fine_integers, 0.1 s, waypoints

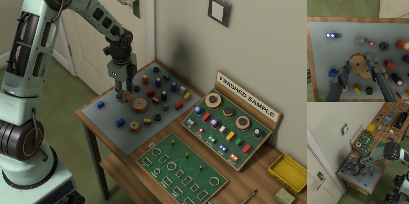R 470 138 73, 1 0 -100, 96 28 1, 43. Base. Camera -57 -614 1131, 42 48 -77, 74 -67 -1
46980,13843,7293,18873,25060,114,4321,0,0,0

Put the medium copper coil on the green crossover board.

46876,6779,9198,16555,26641,10,3370,31,-5,-8
